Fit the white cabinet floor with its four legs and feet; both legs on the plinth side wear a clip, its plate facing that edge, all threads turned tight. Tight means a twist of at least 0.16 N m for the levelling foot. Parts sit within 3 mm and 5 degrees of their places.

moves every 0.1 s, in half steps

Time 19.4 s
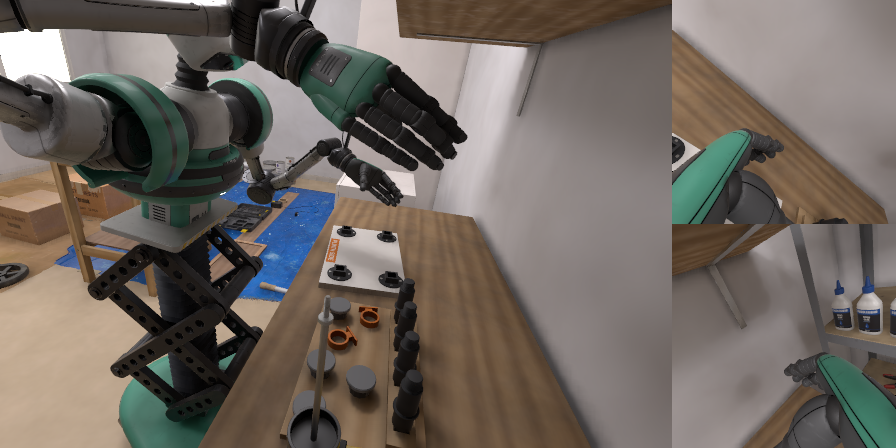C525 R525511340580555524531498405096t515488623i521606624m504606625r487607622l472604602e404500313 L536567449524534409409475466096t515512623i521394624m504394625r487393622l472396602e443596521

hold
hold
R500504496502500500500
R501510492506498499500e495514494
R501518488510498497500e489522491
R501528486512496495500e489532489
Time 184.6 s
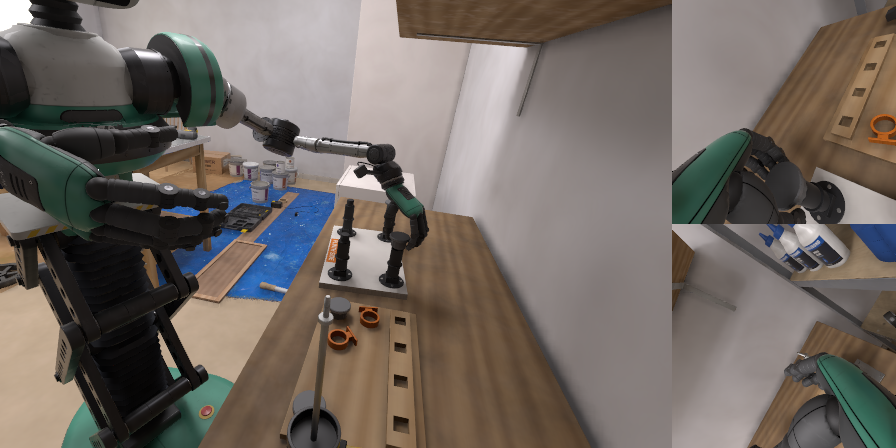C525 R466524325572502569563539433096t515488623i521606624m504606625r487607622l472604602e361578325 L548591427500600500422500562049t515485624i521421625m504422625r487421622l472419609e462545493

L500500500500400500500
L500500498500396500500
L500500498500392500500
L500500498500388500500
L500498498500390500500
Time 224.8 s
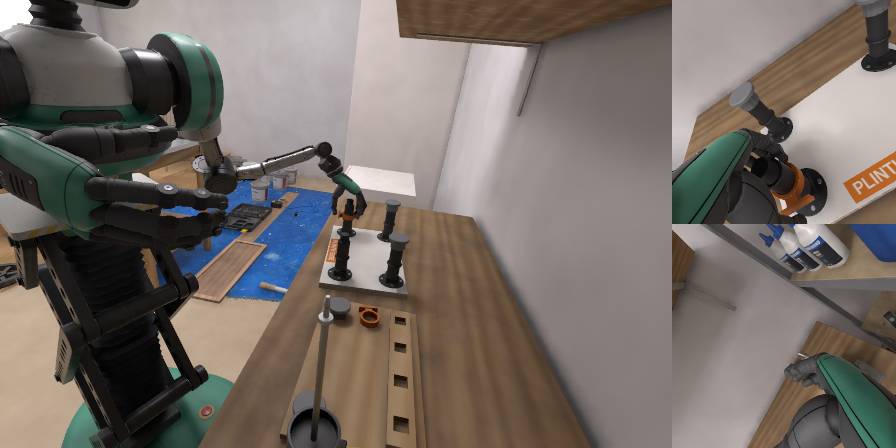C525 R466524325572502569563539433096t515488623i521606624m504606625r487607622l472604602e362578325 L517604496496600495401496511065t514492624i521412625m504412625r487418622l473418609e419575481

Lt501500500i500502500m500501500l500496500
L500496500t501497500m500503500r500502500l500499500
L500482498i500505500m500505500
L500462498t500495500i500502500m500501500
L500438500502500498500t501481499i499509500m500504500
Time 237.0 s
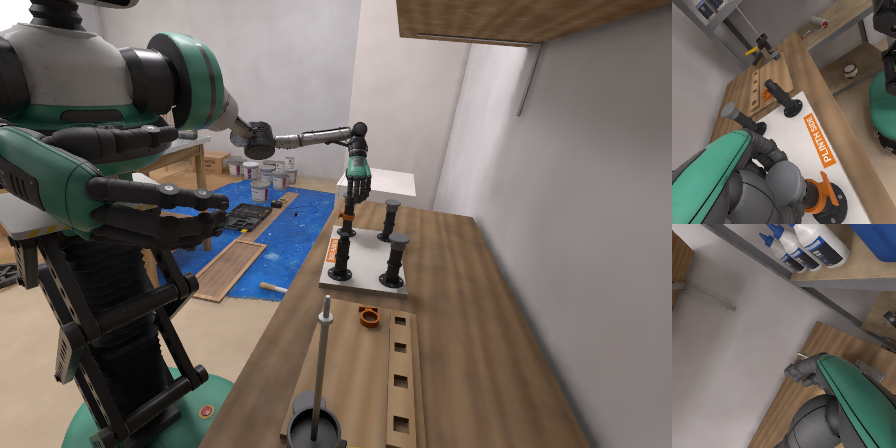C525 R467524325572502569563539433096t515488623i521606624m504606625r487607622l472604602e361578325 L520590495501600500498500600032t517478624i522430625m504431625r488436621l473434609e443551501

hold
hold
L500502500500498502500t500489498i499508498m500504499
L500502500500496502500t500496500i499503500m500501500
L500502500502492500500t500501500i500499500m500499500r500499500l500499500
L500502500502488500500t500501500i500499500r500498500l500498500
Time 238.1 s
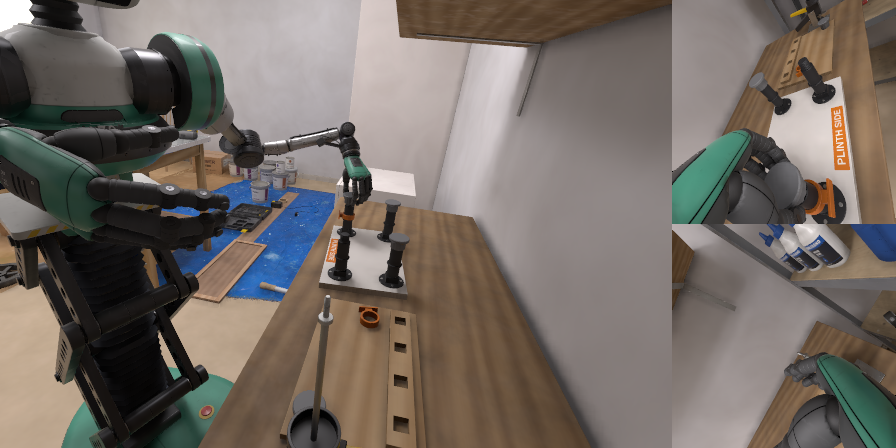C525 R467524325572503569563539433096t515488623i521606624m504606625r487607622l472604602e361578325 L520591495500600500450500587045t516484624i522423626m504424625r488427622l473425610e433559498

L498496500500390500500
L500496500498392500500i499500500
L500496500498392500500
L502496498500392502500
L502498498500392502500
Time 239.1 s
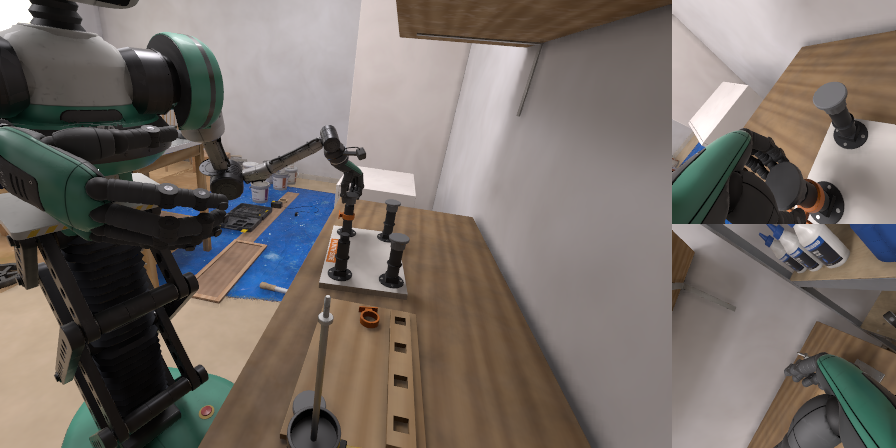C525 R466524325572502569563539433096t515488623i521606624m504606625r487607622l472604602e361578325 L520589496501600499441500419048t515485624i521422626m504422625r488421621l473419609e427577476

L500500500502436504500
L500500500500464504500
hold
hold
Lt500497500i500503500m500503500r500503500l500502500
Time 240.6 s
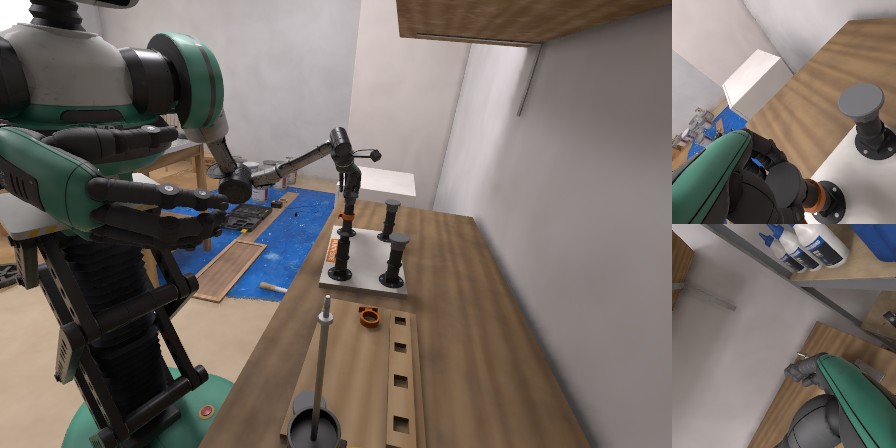C525 R467524325572502569563539433096t515488623i521606624m504606625r487607622l472604602e361578325 L520589496500600500460500408036t516480624i521428626m504430625r488434621l473432609e433578473

L500502500500548500500t500491498i500506498m500503499e464496525
L500502500498576500500t500489498i500507498m500504499
L502502500498598500500t500488498i500508499
L500500500500608500500t500487498i500509499m500505499
L500500500500610500500t500486497
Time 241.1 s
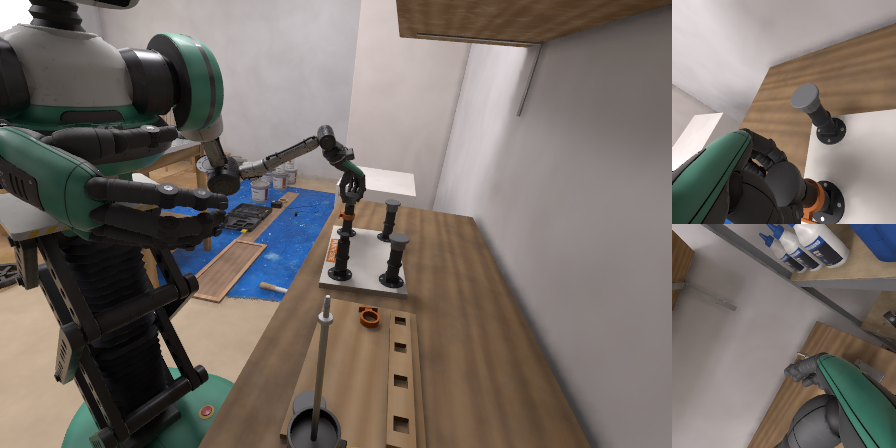C525 R466524325572502569563539433096t515488623i521606624m504606625r487607622l472604602e362578325 L520590496499600501410499457034t516478624i521429625m504431625r488434621l473432609e421574482

L500502498498612500500t500485497i499512498m501507499r500502500l500502500
L500502498498612498500
L498502500498612498500
L498502500498612500500
L498502500498612502500
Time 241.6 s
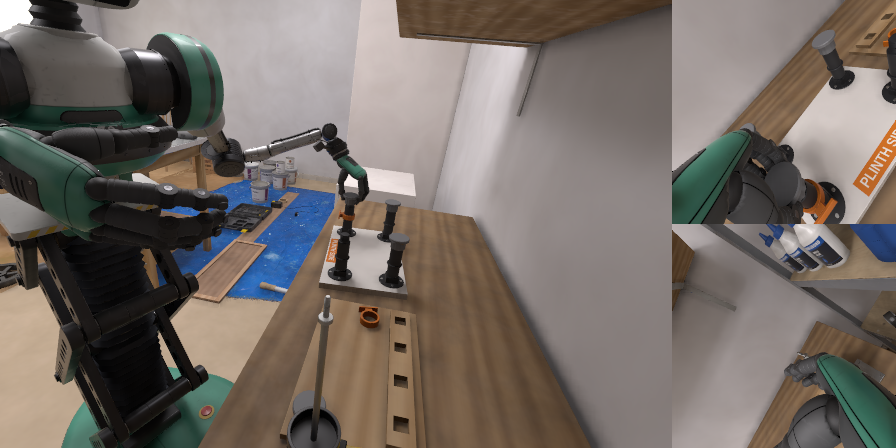C525 R466524325572502569563539433096t515488623i521606624m504606625r487607622l472604602e362578325 L520590495500600501416500554033t516478624i521429626m504431625r488436621l473434609e423563496

L498502500498612502500
L498502502500612500500
L498502502500608500500
L500502502500588500500
L500500502500564500500e553454508
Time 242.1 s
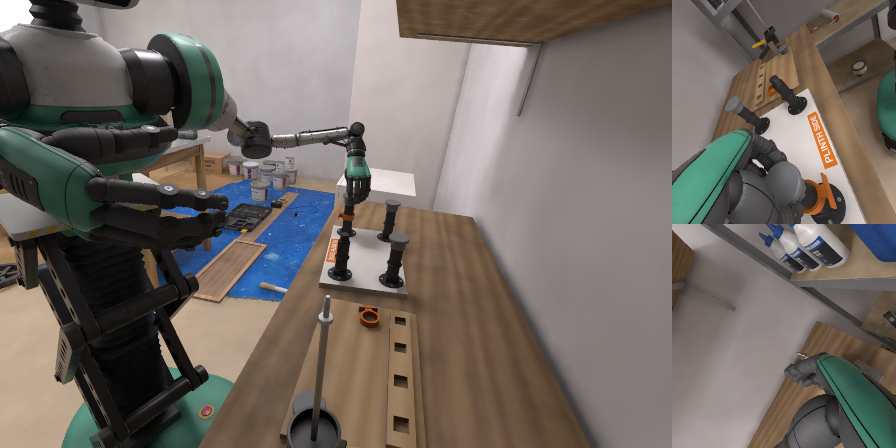C525 R467524325572503569563539433096t515488623i521606624m504606625r487607622l472604602e362578325 L519590495500600500496500600032t516478624i521429626m504431625r488436621l473434609e443550502

L500500502500536500500
Lt499488498i500509498m500505498
Lt499491498i500508498
hold
Lt500492499i500506499m500504499
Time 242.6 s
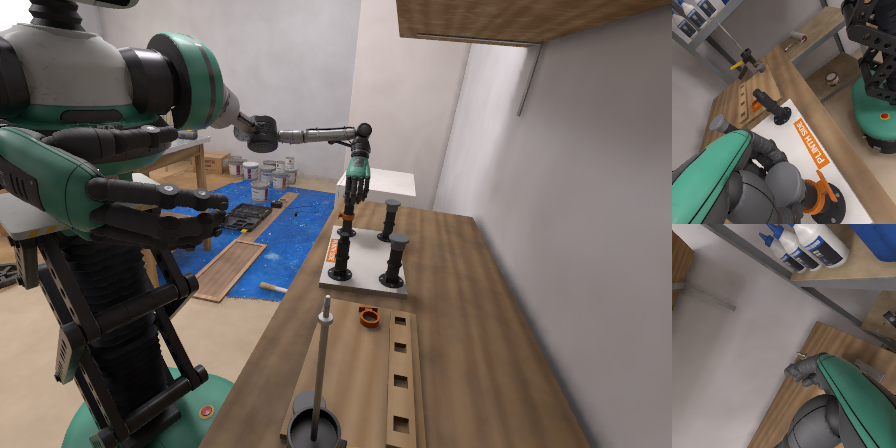C525 R466524325572502569563539433096t515488623i521606624m504606625r487607622l472604602e361578325 L519590496500600499511501599033t515479624i521430625m504432625r488436621l473434609e446546503

L500500500502498500500t500497500i500501500m500501500
L500500500502496500500t500499500i500499500m500499500r500499500l500499500
L500500500500494500500t501500500i500498500m500498500r500498500l500498500
L500502500500490500500t500501500i500498500m500498500r500497500l500497500
L500500500500478500500t500502500i500498500m500498500r500497500l500497500
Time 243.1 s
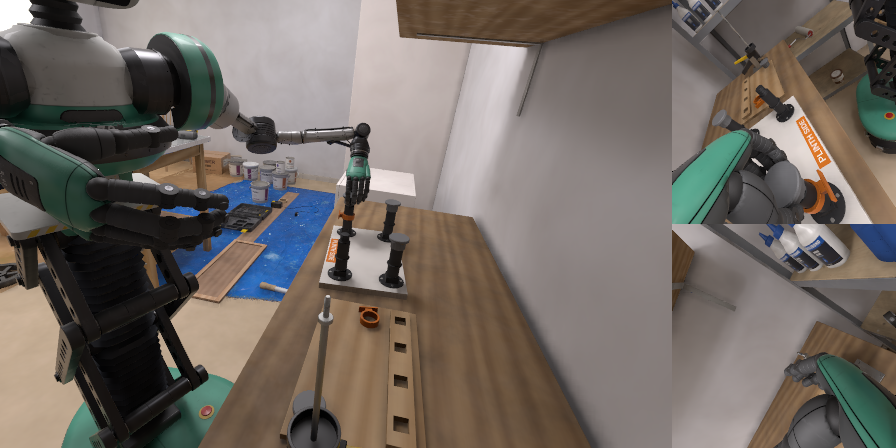C525 R467524325572502569563539433096t515488623i521606624m504606625r487607622l472604602e361578325 L519591496500600500505500600038t515481624i522427626m504429625r488434621l473432609e445547503

L500500498500464500500t500505500i500494500m500493500r500493500l500493500
L498500498500438500500m500493500r500488500l500488500
L498498500500416500500t500502500
L498498500500404500500
L500498500500402500500i499500500e423540484
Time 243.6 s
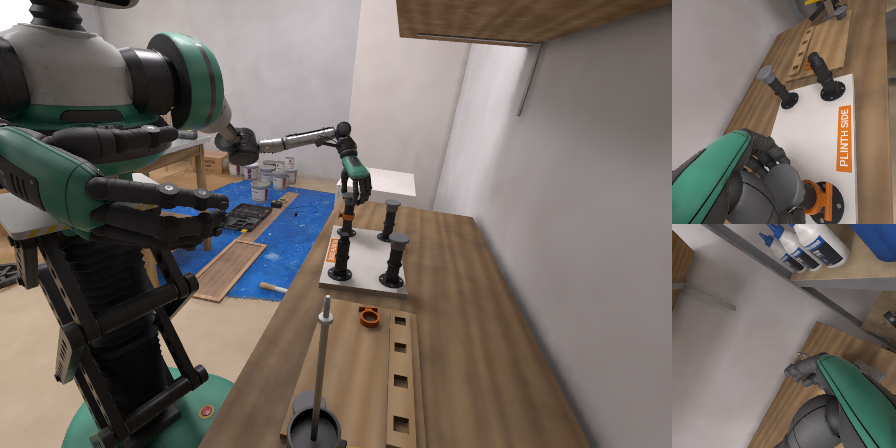C525 R466524325572502569563539433096t515488623i521606624m504606625r487607622l472604602e361578325 L519590495500600501441499581048t515485624i522421626m503422625r488422622l472420609e431557501

L500498500500402500500
L500498500500402500500
L502498498498400500500
L502498498498400500500
L502498498500402500500e487536463
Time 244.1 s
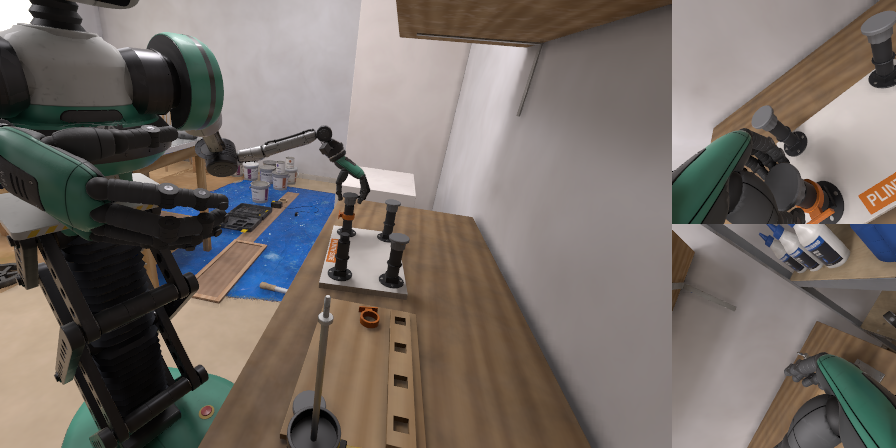C525 R466524325572502569563539433096t515488623i521606624m504606625r487607622l472604602e361578325 L519590496500600500400500503048t515485624i521422626m503422625r488421622l473420609e416565494

L500500498500402500500
L500502498500402502500
L502502500500402502500
L502502500502400502500
L502502498502402502500
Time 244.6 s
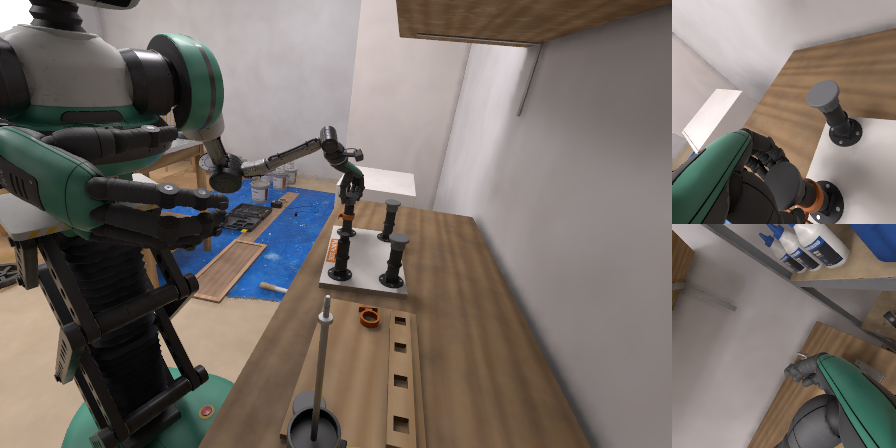C525 R466524325572503569563539433096t515488623i521606624m504606625r487607622l472604602e362578325 L520590495501600500435500424048t515484624i521422626m503422625r488421622l473420609e423574483

L500500498502418502500
L500500500500438502500
L500500500500464502500
hold
hold
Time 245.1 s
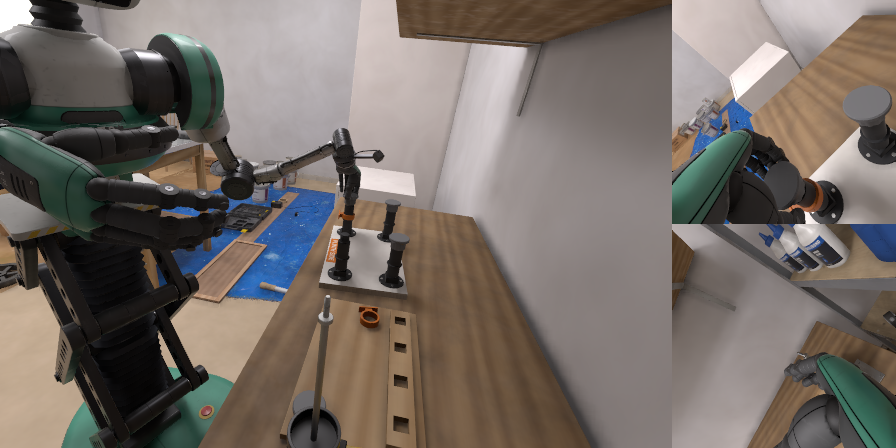C525 R467524325572502569563539433096t515488623i521606624m504606625r487607622l472604602e362578325 L520590495500600500469500405048t515484624i521422626m503422625r488421622l473420609e434576477

hold
hold
L500502500500502502500t500497500i500503500m501503500r500503500l500502500
Lt500495500i500505500m501505500r500505500l500504500
L500500500500502502500i500505500m500505500r500505500
L500498500500504500500t500496500i500506500m500505500r500505500l500504500
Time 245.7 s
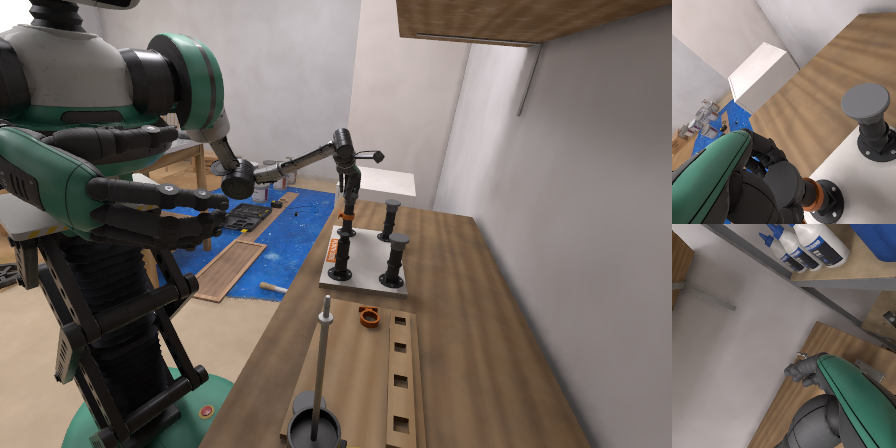C525 R467524325572502569563539433096t515488623i521606624m504606625r487607622l472604602e362578325 L520590495499600500467500406039t515480624i521427626m504427625r488426622l473423609e434576477

Lt500497500i500506500m500505500r500505500l500504500
L498500500500502500500t500501500i500501500m500505500r500505500l500504500
L500500500500502500500m500502500r500505500l500504500
L500500500500504500500t501493499i500505499m500500499r500504500l500506500
L500502500500508500500t501485497i500508498m500501499r500503500
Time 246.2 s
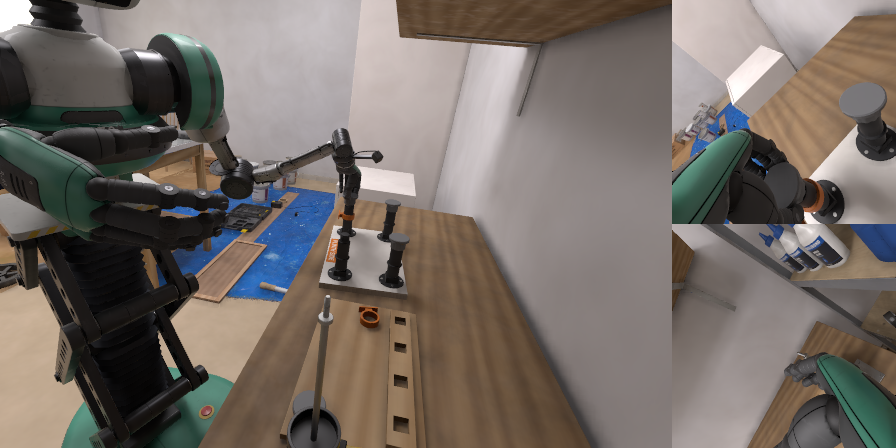C525 R467524325572502569563539433096t515488623i521606624m504606625r487607622l472604602e362578325 L520590495499600500464500407035t515480624i521429625m504430625r488434622l472431609e433576478

L500502500500514500500t501484497i500509498m500503499
L500502498498528500500i500509498m500504499e475494516
L498502498498546500500t500488498i500510498l500501500
L498502500500572500500m500505499
L498502500500594500500t500486497i499511498
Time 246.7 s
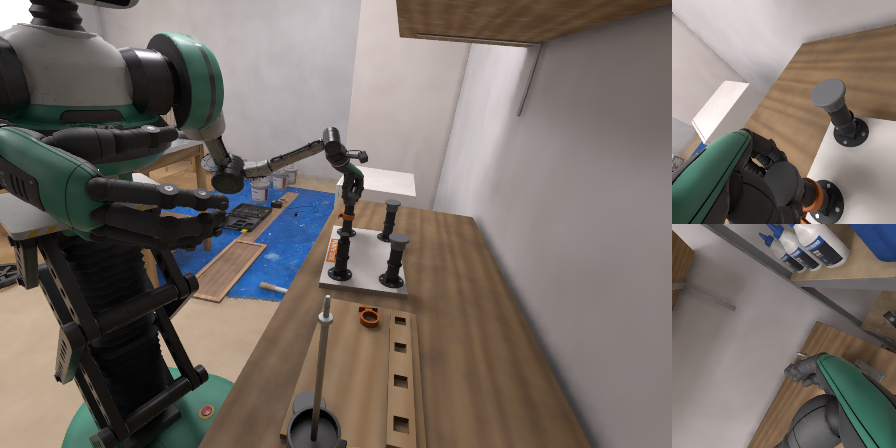C525 R466524325572502569563539433096t515488623i521606624m504606625r487607622l472604602e361578325 L520590495499600501428500431033t516477624i521429625m504430625r488435622l472433609e425574482

L498502500498604500500
L498502500498606500500
L498502502498606500500
L498502502498608500500
L500502502498608500500
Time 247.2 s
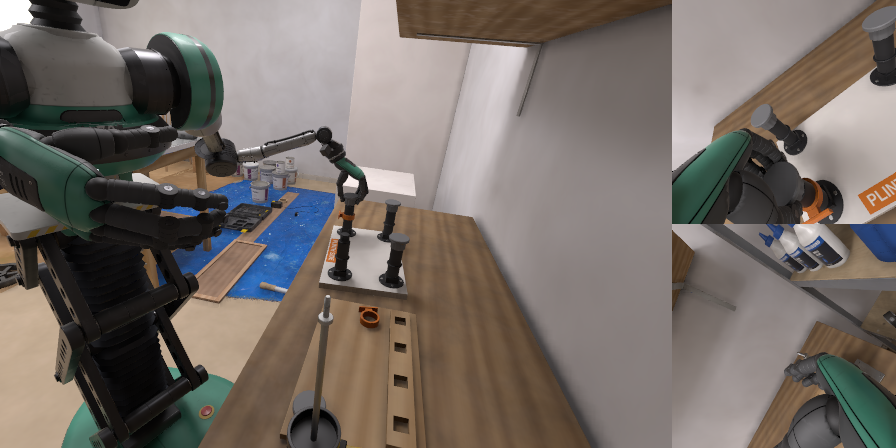C525 R466524325572502569563539433096t515488623i521606624m504606625r487607622l472604602e361578325 L519591495499600501402499521032t515477624i520429625m504430625r488435622l472433609e416565494

L500504502498606500500
L500504502498606502500
L500504502498606502500
L500504502498608502500
L500504502500608500500
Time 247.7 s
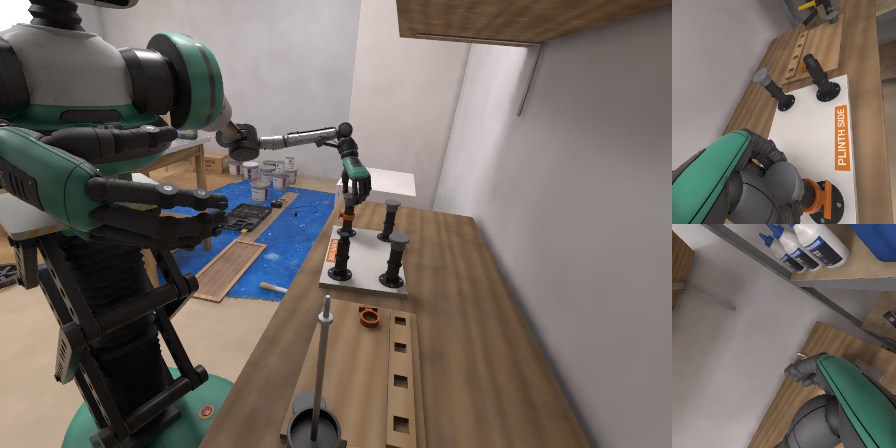C525 R466524325572502569563539433096t515488623i521606624m504606625r487607622l472604602e361578325 L519591496500600500462500592032t515477624i520429625m504430625r488435622l472433609e431554503

L500504502500606500500
L500502502500602502500
L500502504500586502500e574436502
L500502502502566502500t499487498
L498502502502536502500
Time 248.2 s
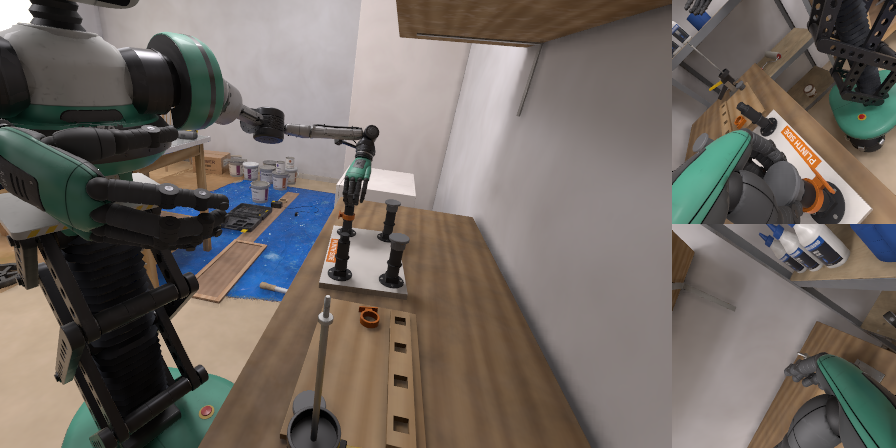C525 R467524325572502569563539433096t515488623i521606624m504606625r487607622l472604602e361578325 L519591496500600500536500593032t515477624i520430625m504430625r488435622l472433609e451539504

hold
L500502502500502500500
hold
hold
L500502500502498500500t500490498i500508498m501503499
L500502500502494500500t500496500i500503500m500501500
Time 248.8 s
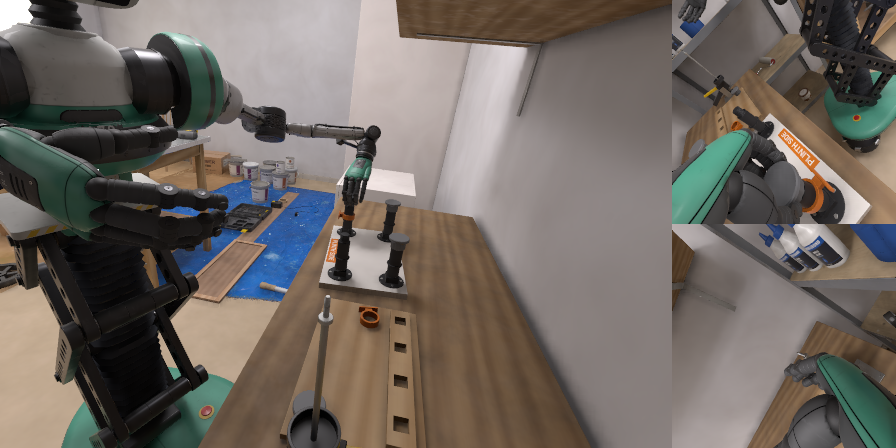C525 R466524325572502569563539433096t515488623i521606624m504606625r487607622l472604602e361578325 L519591496500600499538501592032t515477624i520430625m504430625r488435622l472433609e452538504

L500502500502492502500t500501500i500499500m500499500r500499500l500499500
L500502502500490502500t500501500i500499500m500499500r500498500l500498500
L500502502500478500500t500501500i500498500m500498500r500497500l500497500e481508506
L498502500502462500500t500502500i500498500m500497500r500497500l500497500
L498500498502434500500t500506500i500494500m500494500r500493500l500493500
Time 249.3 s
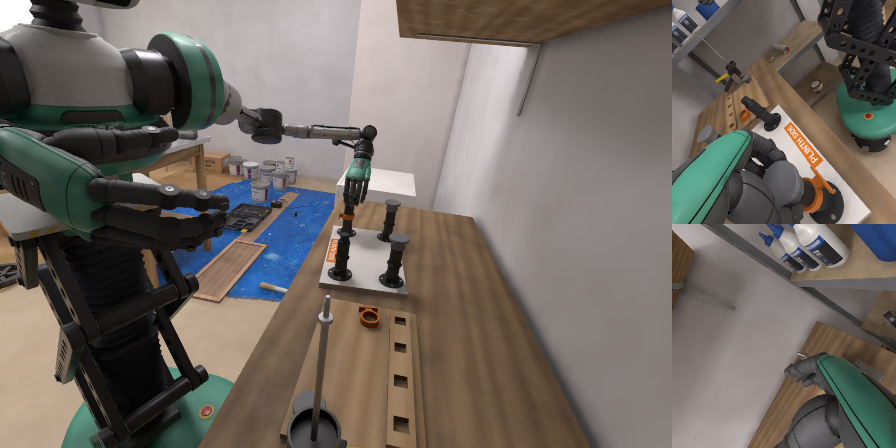C525 R467524325572503569563539433096t515488623i521606624m504606625r487607622l472604602e362578325 L519592496499600500521500598038t514480624i521427626m504427625r488432622l472430609e448541505

L500498498500406500500r500489500l500489500
L500496500500392500500t501503500m500496500e405552502
L500496500500390500500
L500496498500390500500
L500498498500390500500
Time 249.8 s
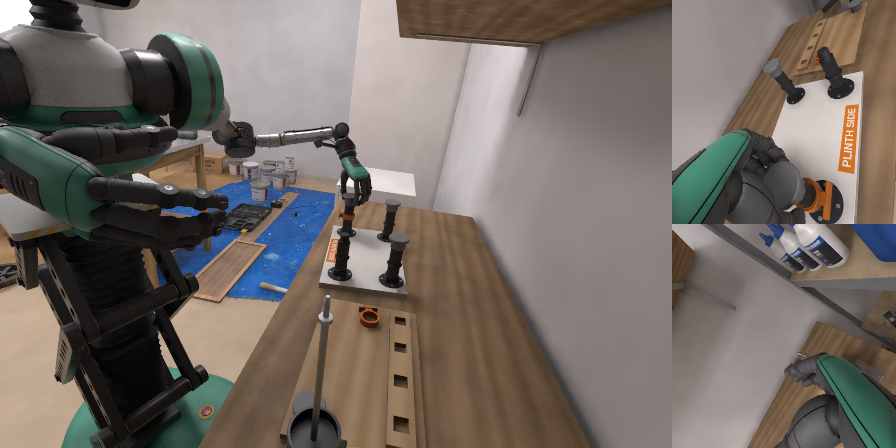C525 R466524325572502569563539433096t515488623i521606624m504606625r487607622l472604602e362578325 L519591496499600500434499575048t515485624i521422626m504422625r488421622l472420609e425553504

L500498498500392500500
L500498498500392500500
L500498498500392500500
L502500498502390500500e493538465
L502500498502390500500
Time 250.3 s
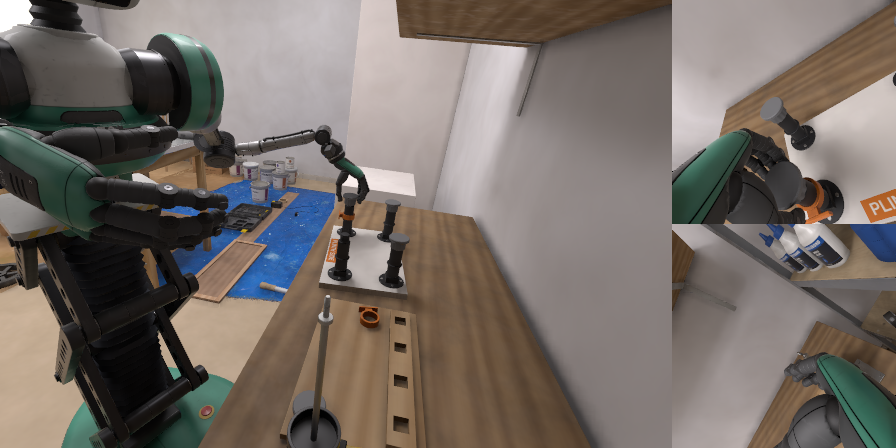C525 R466524325572502569563539433096t515488623i521606624m504606625r487607622l472604602e362578325 L519590496499600500401499485048t515485624i521422626m504422625r488421622l472419609e414561498

L502500498502390500500
L502502498500390502500
L502502498500392502500
L502502498502410502500e573514472
L500500498502434502500
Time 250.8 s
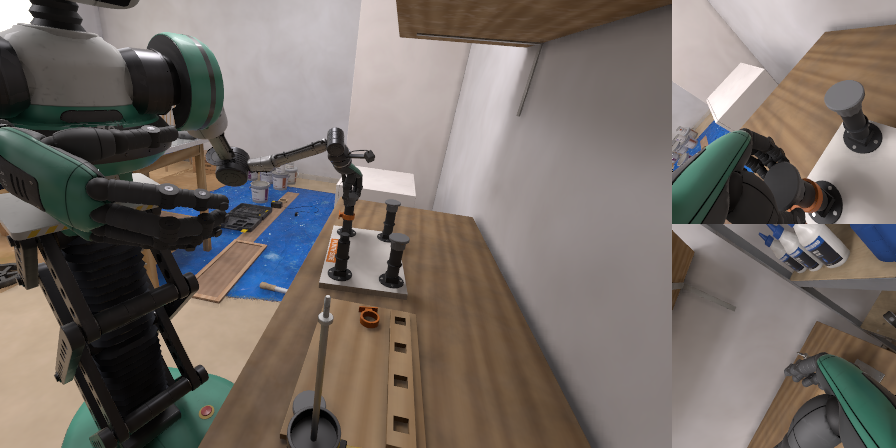C525 R467524325572503569563539433096t515488623i521606624m504606625r487607622l472604602e361578325 L520591495501600499454500411048t515485624i521422626m504422625r488421622l472419609e429570488

L498500500502464504500
hold
L500500500500498502500
hold
L500500500t500497500i500503500m500503500r500503500l500502500
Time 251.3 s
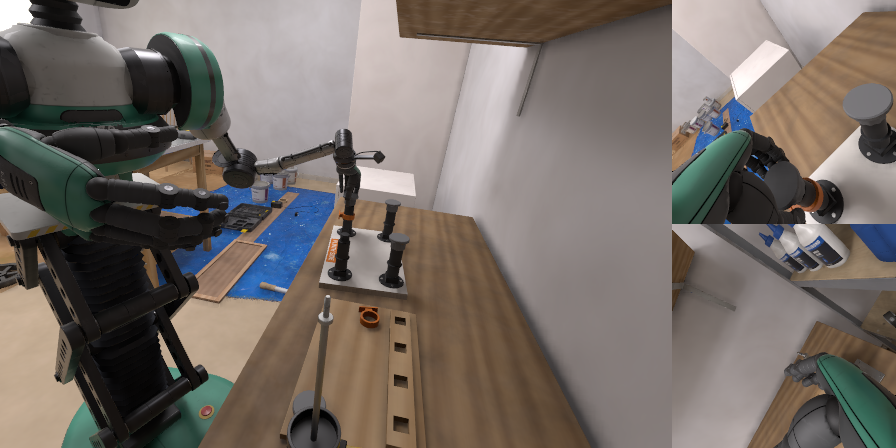C525 R466524325572502569563539433096t515488623i521606624m504606625r487607622l472604602e361578325 L520591495499600500470500405048t515485624i521422626m504422625r488421622l472419609e433570486

L500500500500502500500t500495500i500505500m500505500r500505500l500504500
Lt500495500i500505500r500505500
L498500500500504500500t500496500i500506500m500505500r500505500l500504500
Lt500497500i500506500m500505500r500505500l500504500
L500500500500502500500t500501500i500501500m500505500r500505500l500504500
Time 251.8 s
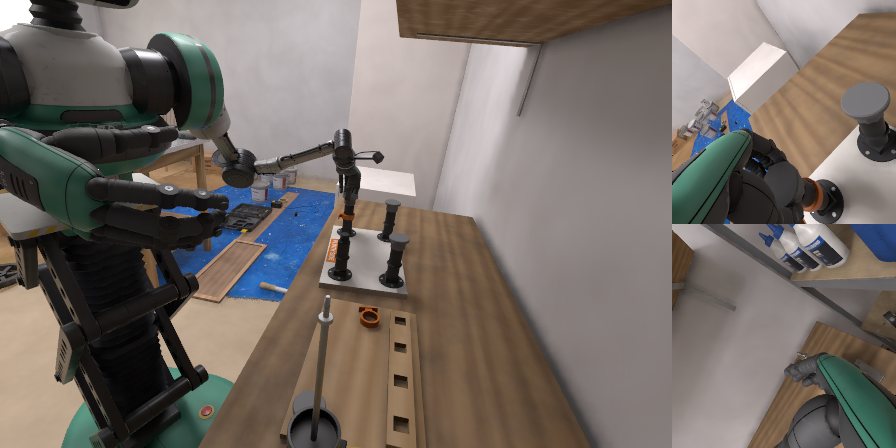C525 R467524325572502569563539433096t515488623i521606624m504606625r487607622l472604602e361578325 L520591495499600500467500405036t515480624i521428626m504429625r488428622l472425609e432570486

L500500500500502498500m500505500r500505500l500504500
L500500500500504500500t500496499i500504499m500500499r500505500l500506500
L500500500500504500500t501487498i500508498m500501499
L500502500500506500500t501486498
L500502500500512500500m500503500
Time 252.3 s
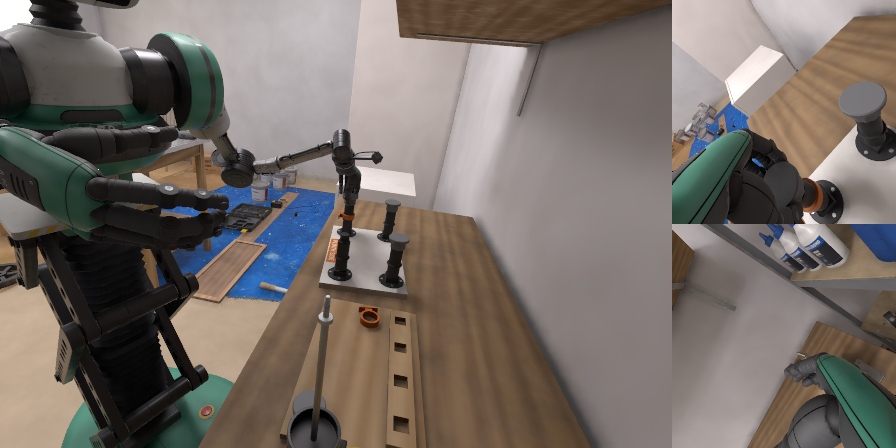C525 R467524325572502569563539433096t515488623i521606624m504606625r487607622l472604602e361578325 L520591495500600500464500407033t516478624i521429625m504430625r488435622l472432609e431570487

L500502500500528500500t500490499i500508499l500501500
L500502500498548500500m501504499
L500502500498574500500t500490498e441484531
L500504500500594500500t500488498i499510498
L498504500500604500500t500486497m500504499
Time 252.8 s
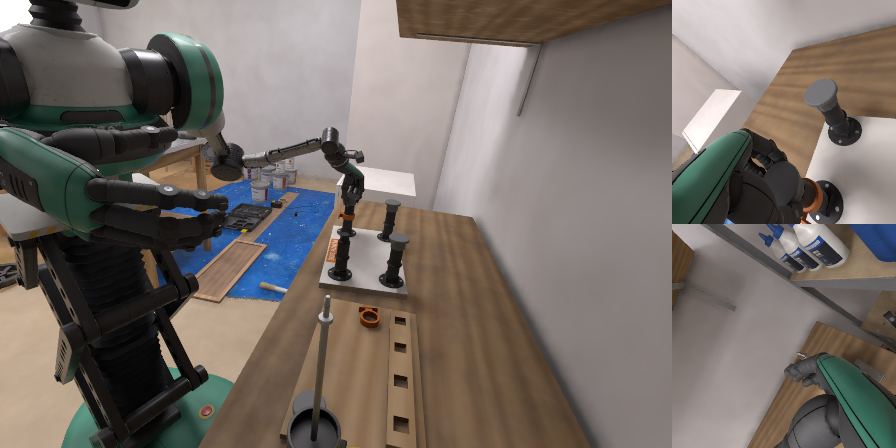C525 R466524325572502569563539433096t515488623i521606624m504606625r487607622l472604602e362578325 L520591495499600500422500437033t516477624i521429626m504430625r488435622l472433609e420567493

L498502500498608500500t500485497i499511498
L500502500498608500500
L500504502498606498500t500486497
L500504502498606498500
L500502502498606500500
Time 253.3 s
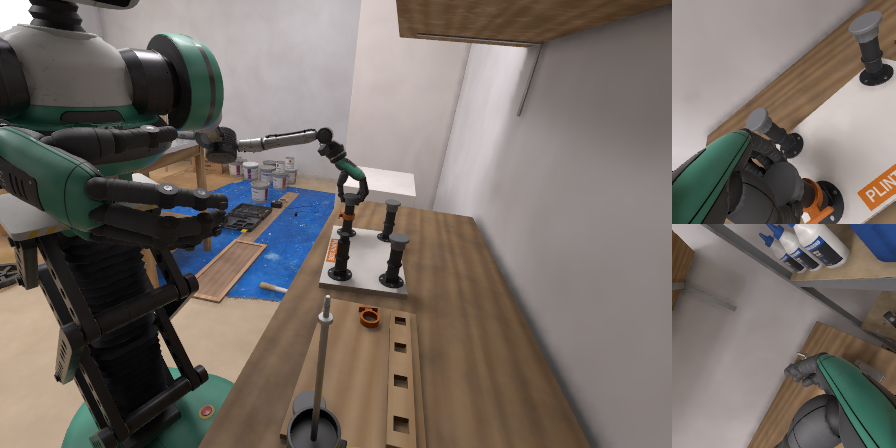C525 R466524325572502569563539433096t515488623i521606624m504606625r487607622l472604602e362578325 L520591495500600500404500529032t516477624i521429626m504430625r488435622l472433609e415556502

L500502502500606500500
L500504502500608500500
L500504500498608500500
L500502500498608500500
L500502502500608500500
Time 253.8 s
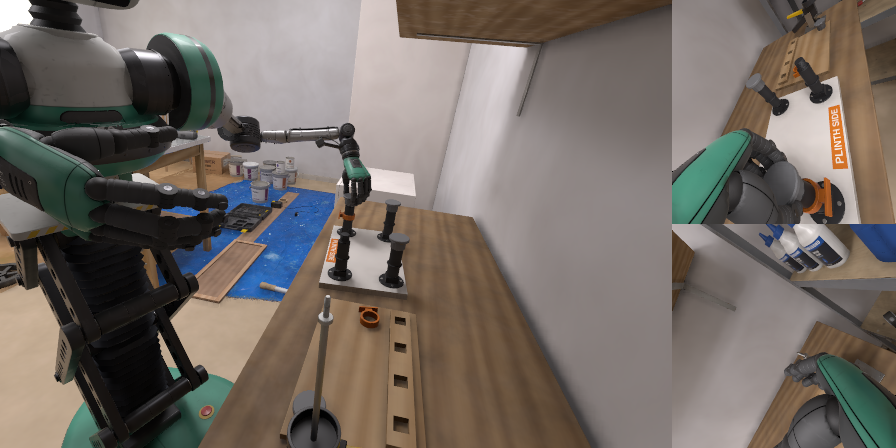C525 R466524325572502569563539433096t515488623i521606624m504606625r487607622l472604602e362578325 L519591496501600500470501595032t516477624i521430626m504430625r488435622l472433609e434547507

L500502502502604500500
L500502502502586502500
L500502502500566502500
L500502502500536502500
L500502502502514500500
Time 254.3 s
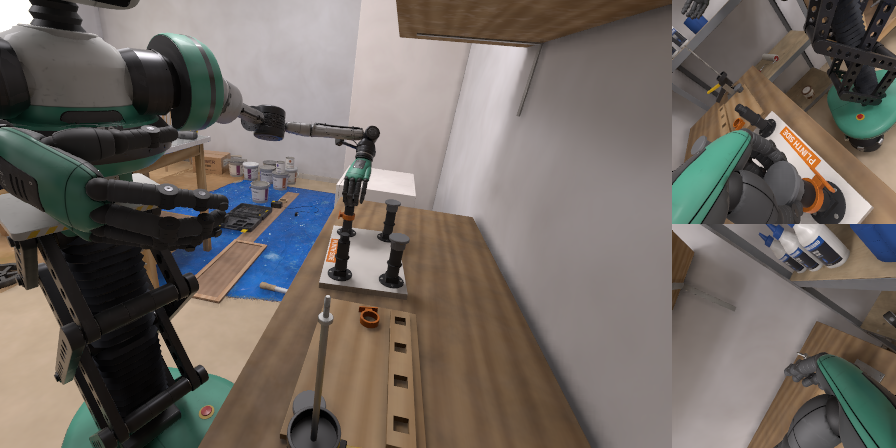C525 R467524325572502569563539433096t515488623i521606624m504606625r487607622l472604602e362578325 L519592496500600499536501593032t516477624i521429626m504430625r488435622l472433609e452537505

hold
hold
L500502500500496502500t500490498i500508498
L502502500500494500500t500497500i500503500m500501500
L502502500500492500500t500501500i500499500m500499500r500499500l500499500e496496504
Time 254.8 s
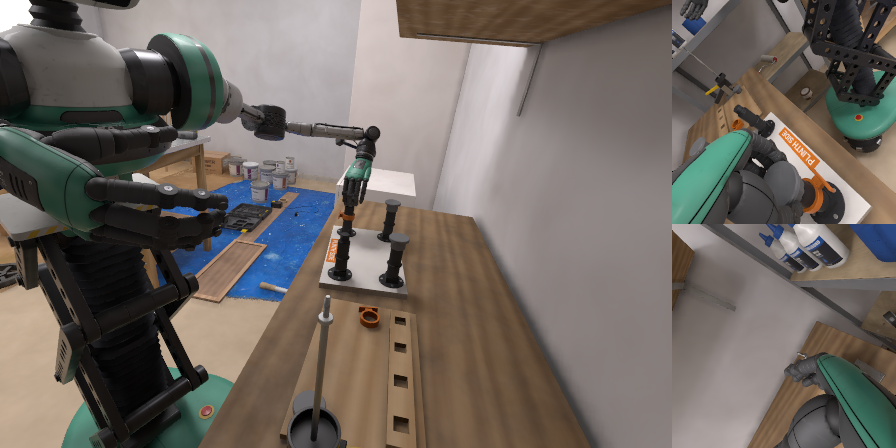C525 R466524325572502569563539433096t515488623i521606624m504606625r487607622l472604602e362578325 L519592496500600499536501593033t515477624i521429626m504430625r488435622l472433609e452537505

L500502500502490500500t500501500i500499500m500498500r500498500l500498500
L498502500502480500500t500501500i500498500m500498500r500497500l500497500
L500500500500464500500t500502500i500498500m500497500r500497500l500497500
L500498500500434502500t500505500i500493500m500494500r500493500l500493500
L500498498500406500500t500506500i500494500r500489500l500488500
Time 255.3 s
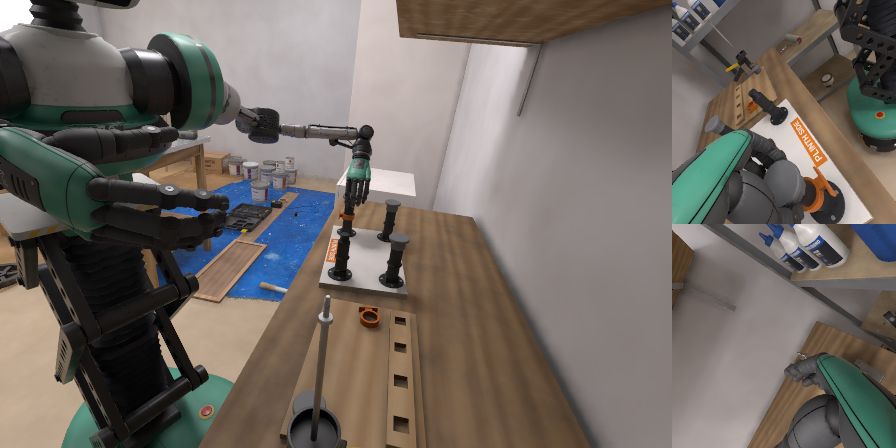C525 R467524325572503569563539433096t515488623i521606624m504606625r487607622l472604602e361578325 L520592496500600500507500600041t515481624i521425626m504425625r488430622l472428610e445541506

L498498500500392500500t500504500l500491500e399550506
L498496500500388500500i500499500
L500496498500388500500
L500496498500390500500
L500496498500392500500
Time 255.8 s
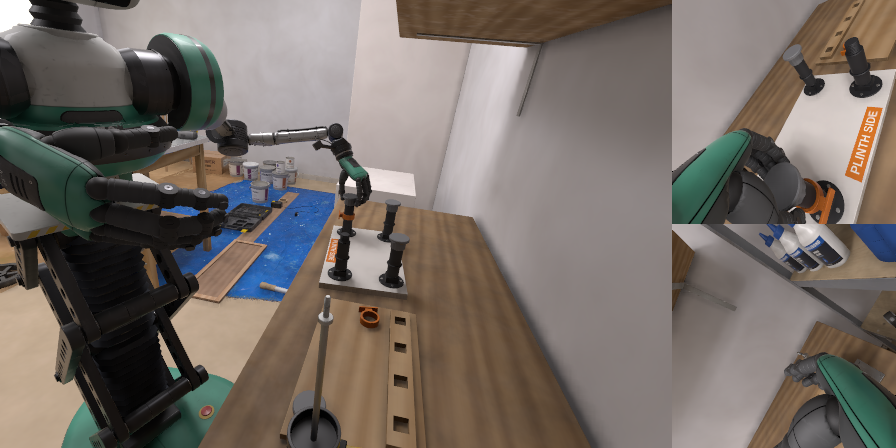C525 R466524325572502569563539433096t515488623i521606624m504606625r487607622l472604602e362578325 L519591496499600500419499559048t515485624i521421626m504422625r488421622l472419610e420552505

L500498498500392500500i500501500
L502498496500392500500
L502500498500392500500e495538469
L502502498500392500500
L502502498500390500500
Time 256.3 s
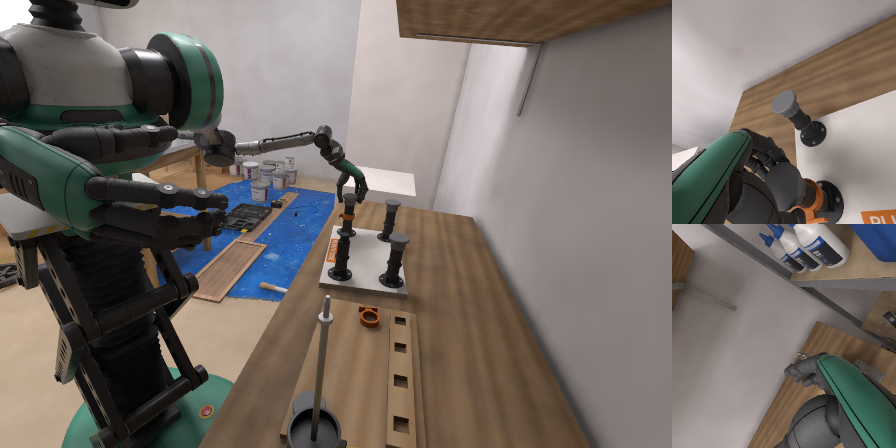C525 R466524325572502569563539433096t515488623i521606624m504606625r487607622l472604602e361578325 L520591496500600499406500466048t515485624i521422626m504422625r488421622l472419610e415560499

L502502498502388502500
L502500498502392502500
L502500500502410502500e575518472
L500500500500434502500
L498500500500464502500
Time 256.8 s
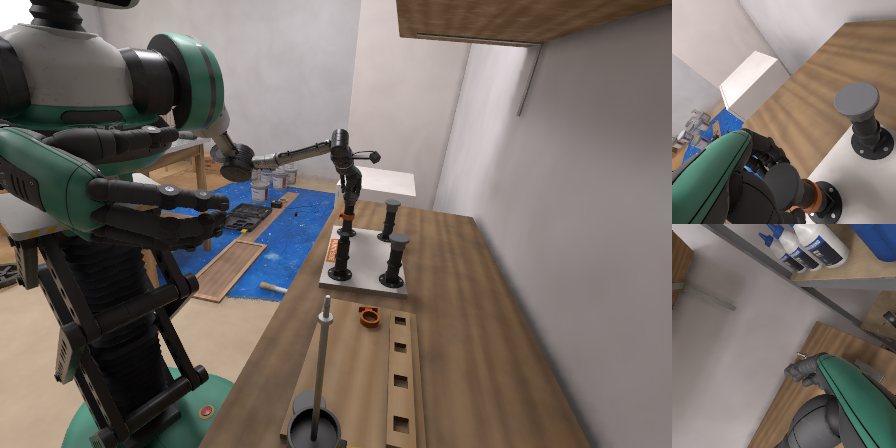C525 R467524325572503569563539433096t515488623i521606624m504606625r487607622l472604602e362578325 L520591495501600500464500407048t515485624i521422626m504422625r488421622l472419610e431567490

hold
L498500500502498502500
hold
hold
L502500500498502502500t500497500i500504500m500503500r500503500l500501500
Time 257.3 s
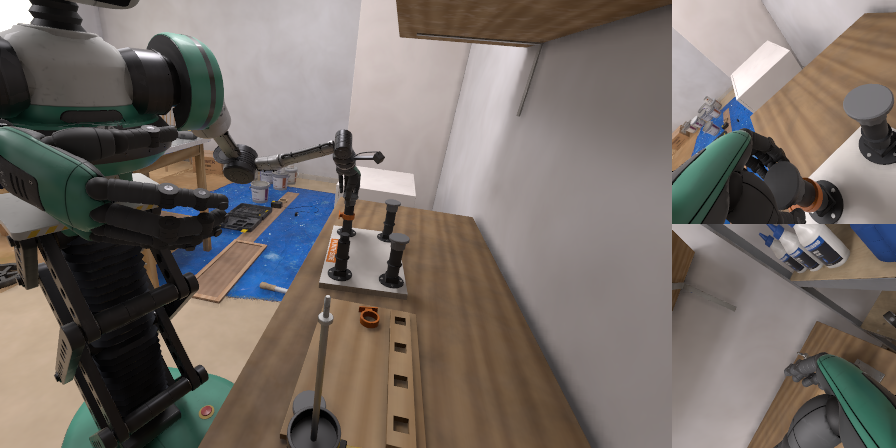C525 R467524325572502569563539433096t515488623i521606624m504606625r487607622l472604602e362578325 L520591495500600500470500405048t515485624i521422626m504422625r488421622l472419610e433568490

Lt500495500i500506500m500505500r500505500l500504500
L500500500500504502500i500506500m500505500r500505500
L498500500500504500500t500496500i500506500m500505500r500505500l500504500
Lt500496500i500507500m500505500r500505500l500504500
L500500500500502500500t500501500i500502499m500505500r500505500l500504500
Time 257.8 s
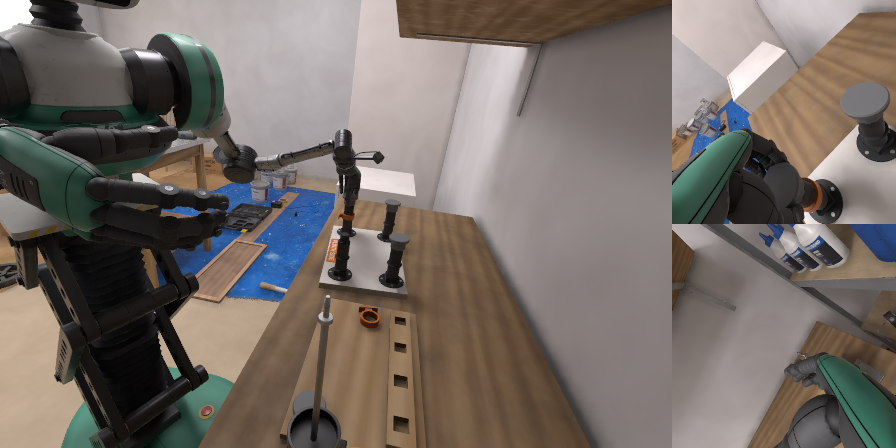C525 R467524325572502569563539433096t515488623i521606624m504606625r487607622l472604602e362578325 L520591495499600499468499405036t515481624i521429626m504429625r488429622l472425610e432568490

L500500500500504500500i500501499m500502500r500505500l500504500
L500500500500504500500t500493499i500506499r500506500l500508500
L500500500500506500500t501485498i500508499m500501499
L500502500500512500500m500502499
L500502500500528500500i499509498m500504499r500502500l500502500
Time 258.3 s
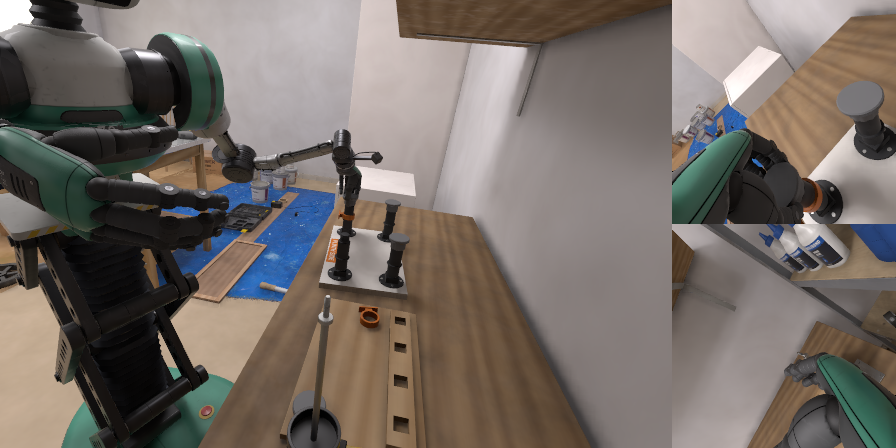C525 R467524325572502569563539433096t515488623i521606624m504606625r487607622l472604602e362578325 L520591495499600500462500407033t516478624i521430626m504430625r488436622l472434610e431567490

L500502498500548500500i499510498e460488521
L498504500498572500500t500487498i499511498m501505499
L498504500498590500500t500485497i500512497
L498502500498600500500t501484496m501505498e437468533
L498502500498602500500i500512497
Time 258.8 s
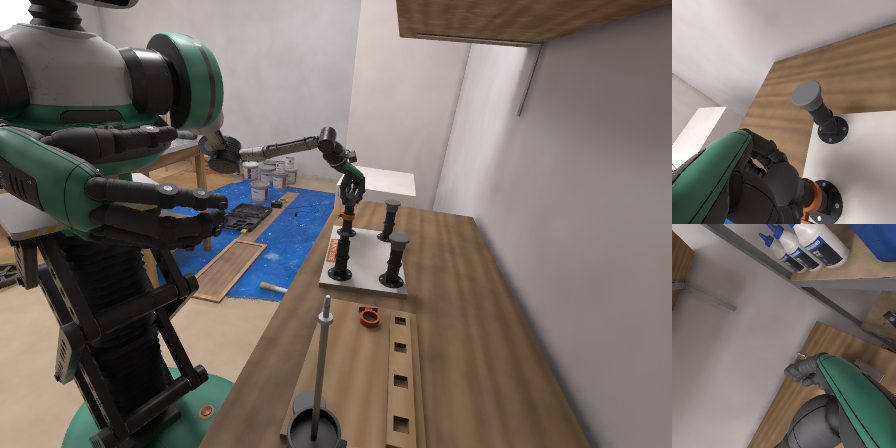C525 R466524325572502569563539433096t515488623i521606624m504606625r487607622l472604602e361578325 L520591495499600500413499451032t515478624i521430626m504430625r488437622l472435610e417562497

L498502500498602498500
L500502500498600498500t500485497
L500502500498598500500
L500502502498598500500
L500502502498600500500
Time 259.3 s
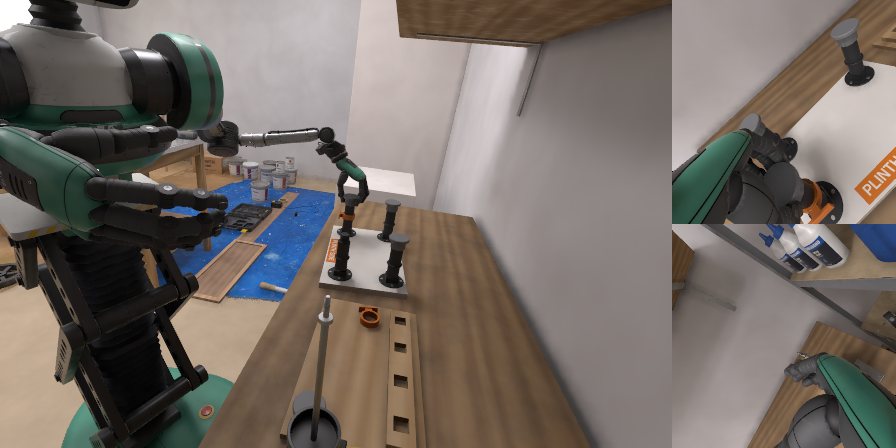C525 R466524325572502569563539433096t515488623i521606624m504606625r487607622l472604602e361578325 L520592495499600500408499539032t515477624i522431626m504430625r488437622l472435610e416552505

L500502502498600500500
L500502500500602500500
L500502500500602500500
L500502502500602500500
L500502502500600500500
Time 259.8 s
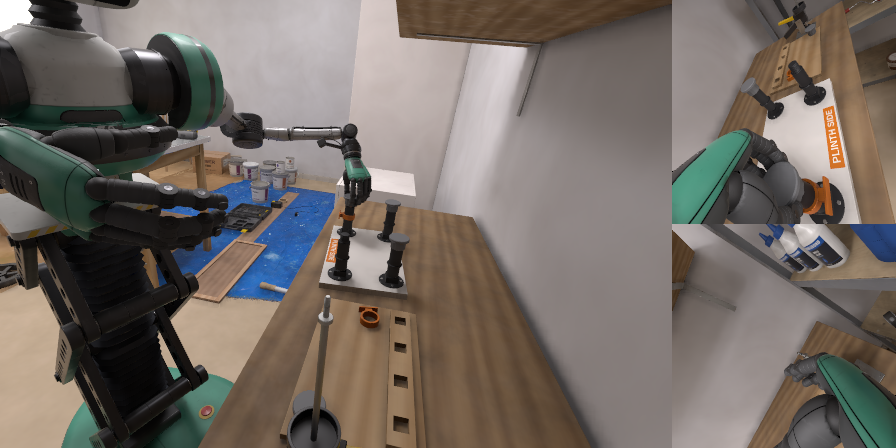C525 R466524325572502569563539433096t515488623i521606624m504606625r487607622l472604602e361578325 L519592496500600500476500597032t515477624i522431626m504430625r488437622l472435610e436544507

L500502502500584500500
L500502502500564500500
L500500502500536500500
hold
hold
